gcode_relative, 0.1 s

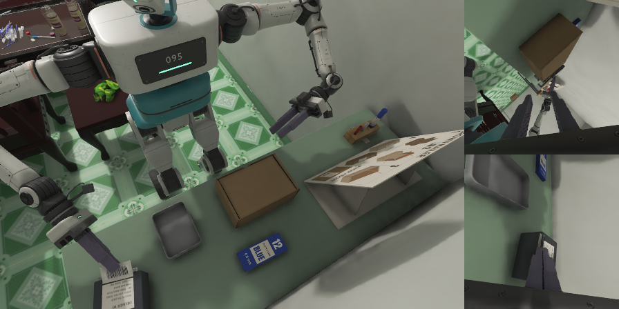R 519 -366 94, 84 28 -47, 52 -15 84, 0. L 390 239 141, 17 -95 -28, 82 -2 58, 40. Base. Camera 720 -167 792, -43 29 -86, 50 87 5

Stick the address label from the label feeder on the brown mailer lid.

T1 G91 G1 X-3.6 Y2.0 Z10.0 A0.0 B0.0 C0.0 S0.0
